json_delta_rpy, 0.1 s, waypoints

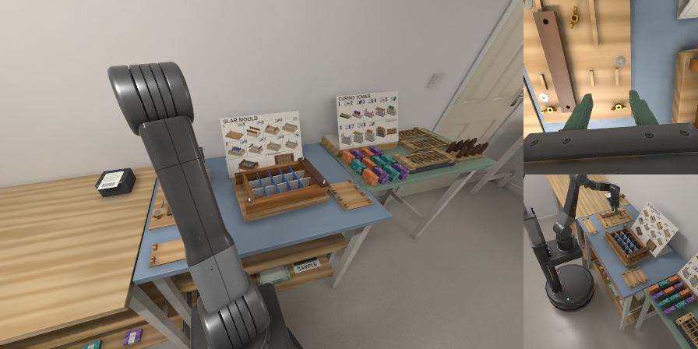R 591 86 985, 2 -1 -100, 1 -100 1, 53. Base. Camera -85 -22 1490, 76 -20 -62, -26 -97 0

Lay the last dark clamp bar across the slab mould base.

{"arm": {"position": {"x": 4.5, "y": 51.3, "z": -3.5}, "rotation": {"roll": 0.5, "pitch": 0.9, "yaw": 2.4}}, "base": {"forward": 0.2, "left": -0.1, "turn_left": 0.0}}
